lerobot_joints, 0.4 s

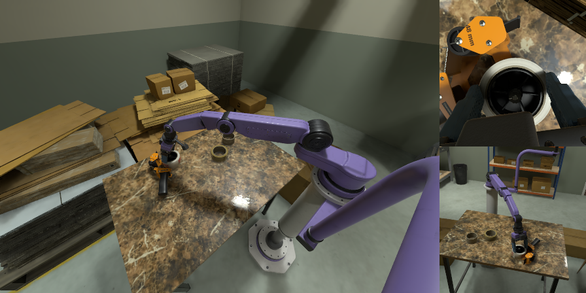R joints -13 -20 89 23 3 50 -9, 640 380 70, 24 21 -95, 65 -76 0, 83. Camera 43 489 678, 55 -43 -71, -62 -78 0
{"j1.pos": -13.2, "j2.pos": -20.5, "j3.pos": 88.6, "j4.pos": 23.4, "j5.pos": 2.9, "j6.pos": 49.8, "j7.pos": -8.5, "grip.pos": 88}

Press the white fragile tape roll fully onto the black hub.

{"j1.pos": -1.5, "j2.pos": -34.5, "j3.pos": 75.8, "j4.pos": 37.3, "j5.pos": 2.0, "j6.pos": 48.6, "j7.pos": -5.7, "grip.pos": 100}
